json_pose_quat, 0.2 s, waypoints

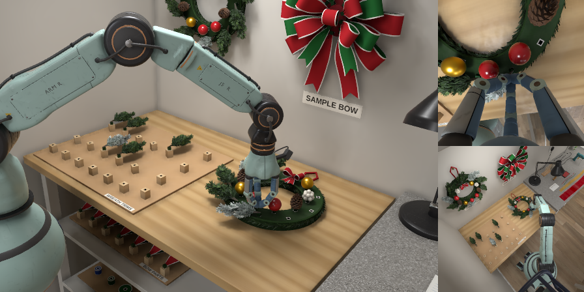R 437 -435 69, 0 -1 -100, -74 -67 1, 0, tips 0 -6 146, 5 2 146, -5 2 146. Base. Camera -408 -904 690, 73 52 -43, 59 -81 3
{"arm": {"position": [0.437, -0.435, 0.069], "rotation": [0.004, 0.914, -0.405, 0.004], "gripper": 0.000, "thumb": [0.000, -0.006, 0.146], "index": [0.005, 0.002, 0.146], "middle": [-0.005, 0.002, 0.146]}, "base": [0.000, 0.000, 0.000]}

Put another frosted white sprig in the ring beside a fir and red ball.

{"arm": {"position": [0.438, -0.434, 0.074], "rotation": [0.004, 0.914, -0.405, 0.002], "gripper": 0.042, "thumb": [0.000, 0.021, 0.126], "index": [-0.029, -0.017, 0.113], "middle": [0.029, -0.017, 0.113]}}
